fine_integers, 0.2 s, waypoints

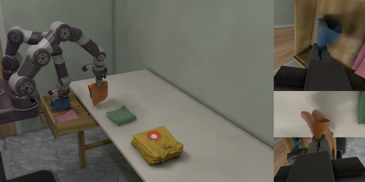R 513 -38 938, 7 28 -96, 3 -96 -28, 10. L 334 233 757, -2 59 -81, 2 -81 -59, 12. Base. Camera -76 -1563 1648, 45 79 -42, 88 -48 3
51295,-3764,93765,-28575,-318,-1022,1010,33398,23272,75697,-25162,-259,150,1196,0,0,0

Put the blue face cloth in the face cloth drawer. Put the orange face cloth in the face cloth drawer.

51304,-3765,93773,-28556,-332,-1024,533,33382,22302,74636,-25424,-255,167,705,22,0,0
